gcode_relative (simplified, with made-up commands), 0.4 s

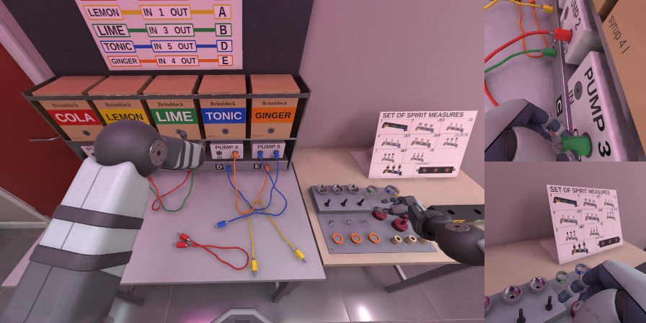R 408 -411 191, 52 37 -77, 57 -82 0, 17, tips 13 19 105, 12 60 105, 6 36 62, -8 34 56. L 683 206 133, 88 -20 -43, 11 -79 60, 0, tips 7 -35 102, 12 -59 105, 6 -37 55, -9 -35 49. Base. Head 0 45. Camera 131 -3 648, 71 0 -71, 0 -100 0

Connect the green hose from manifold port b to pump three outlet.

T1 G91 G1 X0.6 Y0.3 Z-0.1 A0.0 B0.0 C0.0 S16.3
T2 G91 G1 X-10.2 Y1.6 Z1.8 A0.1 B0.9 C-0.4 S18.6
T2 M100 (thumb) -0.2 16.6 3.5
T2 M100 (index) -1.0 -15.7 4.2
T2 M100 (middle) 0.0 1.5 3.7
T2 M100 (ring) -0.2 0.3 5.1
M100 (base) 0.3 -0.1 0.0
